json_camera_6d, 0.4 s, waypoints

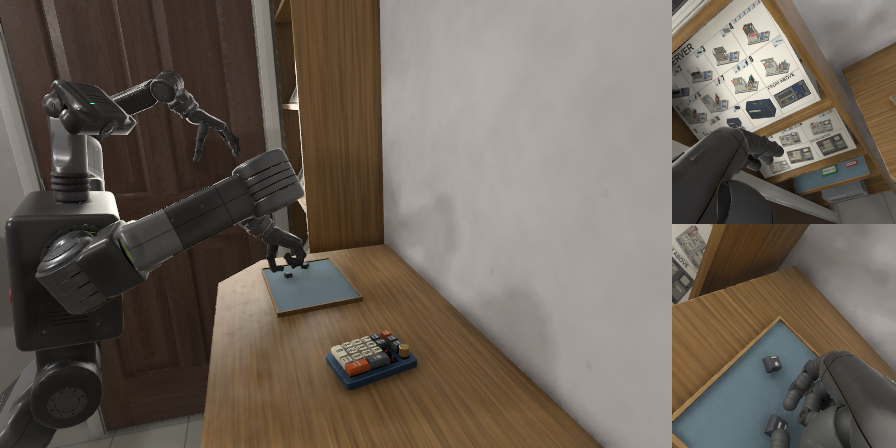R -126 124 1090, 5 96 29, 89 -18 42, 9, tips 17 30 106, 18 64 108, 6 43 74, -10 40 66, -21 39 59. L -347 -200 1210, 5 96 29, -87 18 -46, 96, tips 15 12 123, 21 -106 124, 4 -106 125, -13 -107 122, -28 -104 102. Base. Camera 451, -5 -96 -29
{"right": {"position": [-0.126, 0.124, 1.090], "rotation": [-0.456, -0.234, 0.859, 0.889, -0.178, 0.423], "gripper": 0.009, "thumb": [0.017, 0.030, 0.106], "index": [0.018, 0.064, 0.108], "middle": [0.006, 0.043, 0.074], "ring": [-0.010, 0.040, 0.066], "little": [-0.021, 0.039, 0.059]}, "left": {"position": [-0.347, -0.200, 1.210], "rotation": [0.492, 0.225, -0.841, -0.869, 0.184, -0.459], "gripper": 0.096, "thumb": [0.015, 0.012, 0.123], "index": [0.021, -0.106, 0.124], "middle": [0.004, -0.106, 0.125], "ring": [-0.013, -0.107, 0.122], "little": [-0.028, -0.104, 0.102]}, "base": [0.000, 0.000, 0.000]}

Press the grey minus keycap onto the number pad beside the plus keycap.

{"right": {"position": [-0.125, 0.125, 1.087], "rotation": [-0.456, -0.233, 0.859, 0.889, -0.178, 0.423], "gripper": 0.009, "thumb": [0.017, 0.030, 0.107], "index": [0.017, 0.063, 0.108], "middle": [0.006, 0.044, 0.074], "ring": [-0.010, 0.040, 0.065], "little": [-0.021, 0.039, 0.059]}, "left": {"position": [-0.347, -0.200, 1.211], "rotation": [0.492, 0.227, -0.841, -0.869, 0.185, -0.459], "gripper": 0.096, "thumb": [0.015, 0.012, 0.123], "index": [0.021, -0.106, 0.124], "middle": [0.004, -0.106, 0.125], "ring": [-0.013, -0.107, 0.122], "little": [-0.028, -0.104, 0.102]}, "base": [0.000, 0.000, 0.000]}
